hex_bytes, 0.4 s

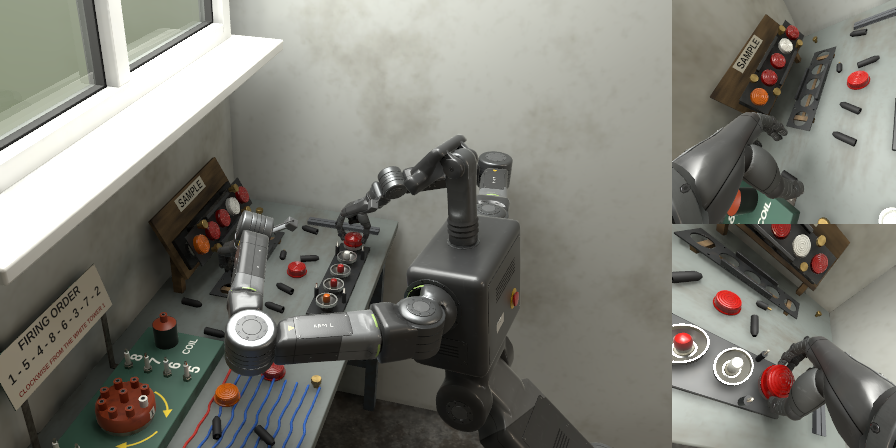R 73 1073 1748, 0 100 0, -92 0 39, 45, tips 15 14 124, 23 74 125, 6 74 125, -10 42 56, -22 42 51. L -202 978 1398, 0 100 0, 53 0 -85, 74, tips 15 -2 124, 24 -91 125, 6 -91 125, -10 -40 66, -21 -39 60. Base. Camera 1132, 1 51 86, 100 -2 0

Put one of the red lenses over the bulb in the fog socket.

8007E98917F37FE801AEC8008008008008008008008008008008008008008008007FB80B7FD800800800395800800800800800800800800800800800800800800800800800800
